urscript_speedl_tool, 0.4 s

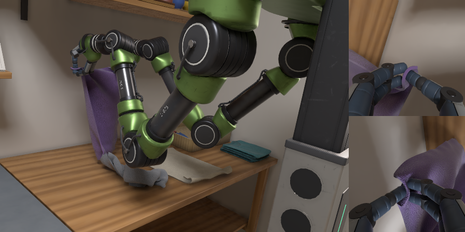R -210 146 1271, -52 71 48, 44 70 -55, 0, tips 0 -9 143, 12 9 145, -12 8 144. L -333 146 1131, -52 71 48, -69 -68 25, 0, tips 0 6 142, 12 -8 144, -12 -11 146. Base. Camera 533, 3 23 97, 99 -13 0

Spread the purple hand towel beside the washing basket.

speedl(in_tool([0.001, -0.006, -0.001, 0.01, 0.00, 0.00]), a=5) # right
rq_move(255) # right
set_thumb([0.000, 0.000, 0.000]) # right
set_index([0.000, 0.000, 0.000]) # right
set_middle([0.000, 0.000, 0.000]) # right
speedl(in_tool([-0.004, 0.006, 0.000, 0.00, 0.00, 0.00]), a=5) # left
rq_move(255) # left
set_thumb([0.000, 0.000, 0.000]) # left
set_index([0.000, 0.000, 0.000]) # left
set_middle([0.000, 0.000, 0.000]) # left
set_base([0.000, 0.000, 0.000])
